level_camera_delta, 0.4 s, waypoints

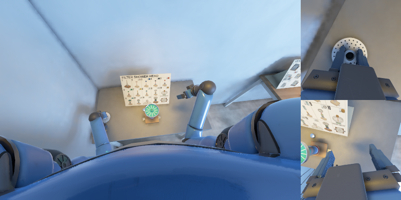R 245 630 395, -20 90 39, 89 0 45, 94. L -421 879 321, -19 91 38, 90 0 44, 33. Base. Camera 905, 0 88 48, 100 0 0

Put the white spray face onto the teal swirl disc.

R500501500 L500486500500500500492 B500500500
